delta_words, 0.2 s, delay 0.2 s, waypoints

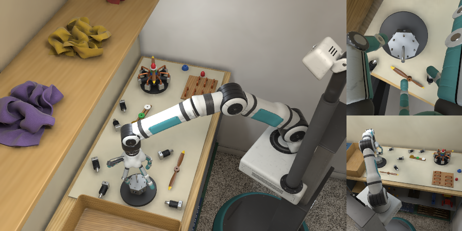R -168 1315 865, 0 100 0, 49 0 87, 97, tips 0 -57 147, 110 -36 132, 33 46 147, -33 46 147, -111 -36 131. Base. Camera 1487, 0 74 67, 100 0 0

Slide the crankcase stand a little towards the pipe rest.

R right 1 down 5 tipaway 0 open 1t500500500i504499496m500500500r500500500l497499497
